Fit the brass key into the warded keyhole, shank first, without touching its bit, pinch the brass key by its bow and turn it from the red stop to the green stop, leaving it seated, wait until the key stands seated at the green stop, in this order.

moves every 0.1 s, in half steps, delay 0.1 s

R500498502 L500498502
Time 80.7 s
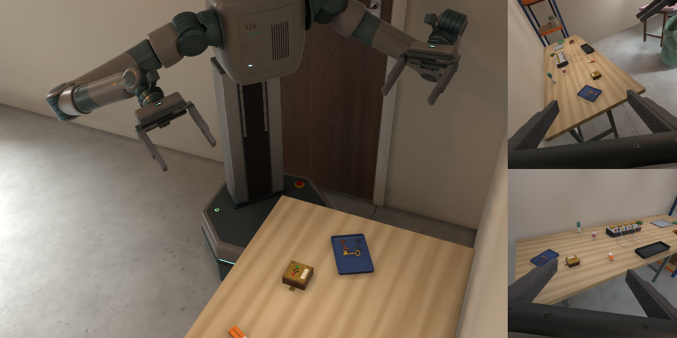C537 R448689511551543425415510447128e344693599 L591681554442544432430514570128e643713657

R500502502 L500504502
R500516502e500516498 L500516502e500518498
R500534502e500534498 L500534502e498538498
R500554502e500552500 L500552502e498554500
R500562502e500560502 L500562502e498560504
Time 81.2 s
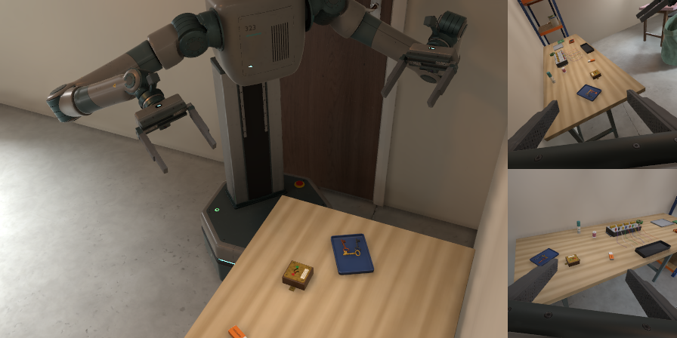C537 R448690511551543425415510447128e345695599 L591683554442545432430514570128e643715657

R500564502e502562504 L500564502e498562504
R500556504e500558502 L500558502e498558502
R500550504e500550500 L500550502e498554498
R500546502e498546498 L500546502e500550498
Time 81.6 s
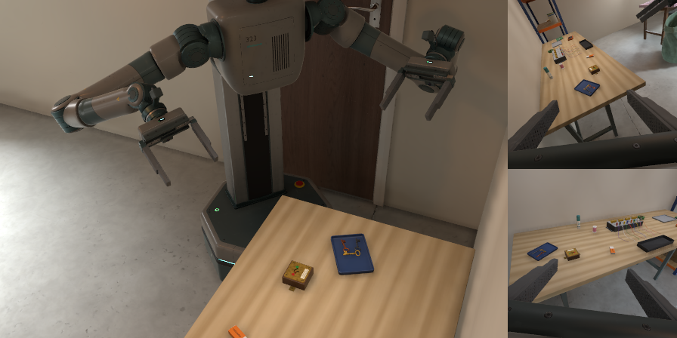C537 R448702511551543425415510447128e345705600 L591694554442544432430514570128e643725658

R500536502e499538494 L500536502e503544492
Re499524492 L500522502e503530492
hold
hold
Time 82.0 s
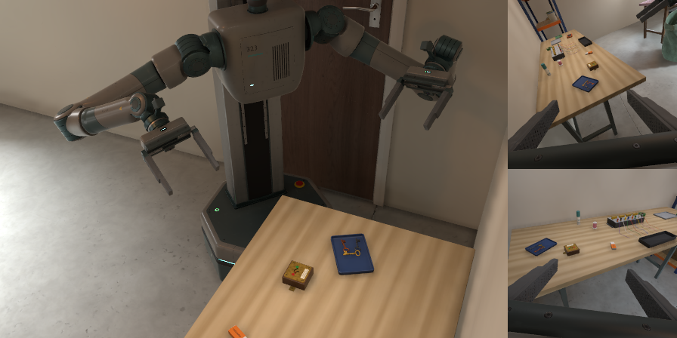C537 R448708511551543425415510447128e345713599 L591701554442544432430514570128e643732657

hold
R500500502500500500460 L500500498500500500460
R506504499500502496460 L500508476502502502460
R512506495500506494460 L498516448504504504460
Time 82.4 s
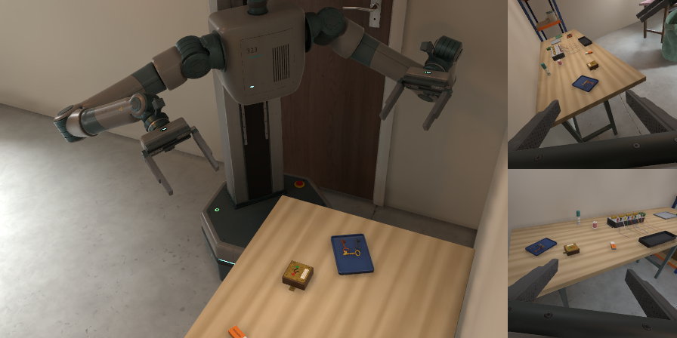C537 R448709512551543425415510448111e345713599 L591701553442544432430514570107e643732657

R519506492503508490461 L497526417505508506464
R521506490503508490500 L492532397505508506500
R523508488503508488500 L485538386508510505500
R523510488503508488500e514500471 L478542382508512503500
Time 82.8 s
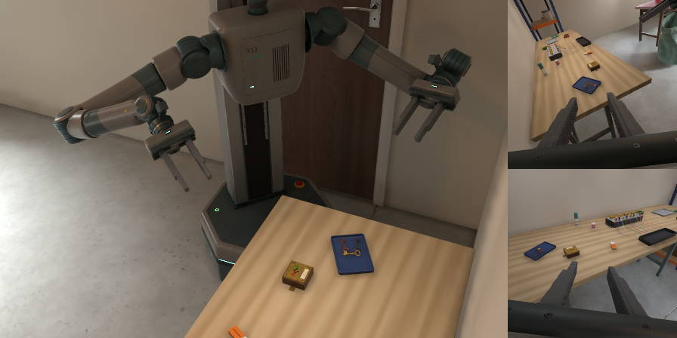C537 R451710510550541424414515451057e345712596 L590706540437544436433510573056e640733647

R527510486503510486500e517510467 L466546381510512501500
R529510484503512484500e527528462 L458550382510514499500
R531512485503512484500e539552461 L447552387512514497500
R533512485503512484500e549568460 L439554393512516495500
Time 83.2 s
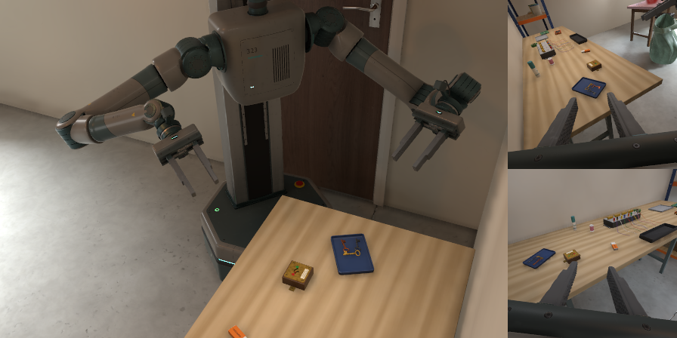C537 R455712507548539422413523457057e348713591 L584714520432547444439504579056e632732629

R533512487503512484500 L428554398513516491500
R535510487503514482500 L422556403513518487500
R535510489503514482500 L417558409513518483500
R535510487503514484500 L415558415514520481500
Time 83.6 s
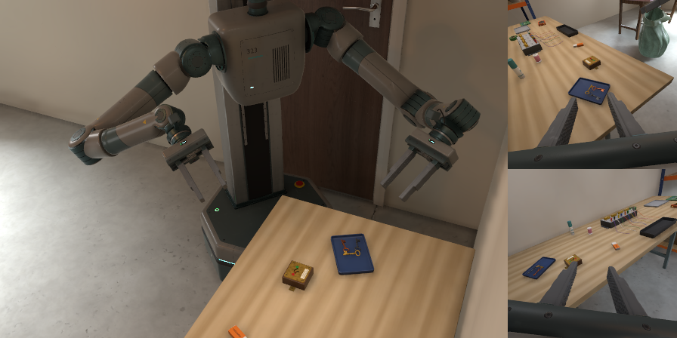C537 R461714504546536419412532464057e356725585 L573723503429554456448500585056e621726610

R531510487503512484500 L410560422514522475500
R529510488503510486500 L410558428514522471500
R525510490503510488500 L413554439513522467500
R523508492503510488500 L422548447513522463500
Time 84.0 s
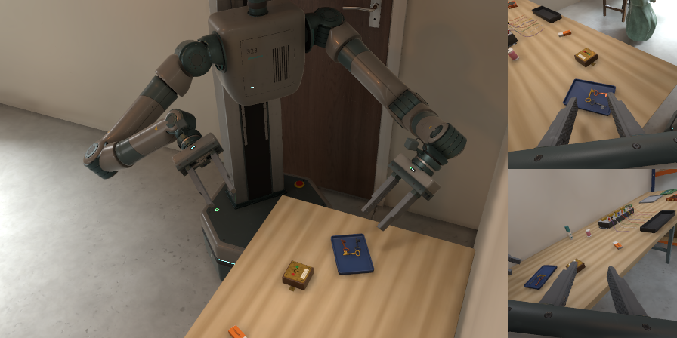C537 R465716502544534417413539471057e366736580 L560732491431565469458499591056e606715593

R523508492503508488500 L439540461511520465500
R521506492503508490500 L454530472509516469500
R514502495 L475516486506510478500
R510500499 L488506495
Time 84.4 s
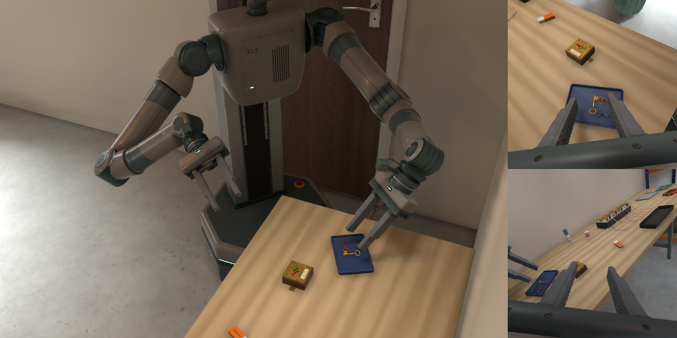C537 R469718500541533415414545476057e374742578 L548740483441579482469499595056e588700579

hold
hold
hold
hold
hold
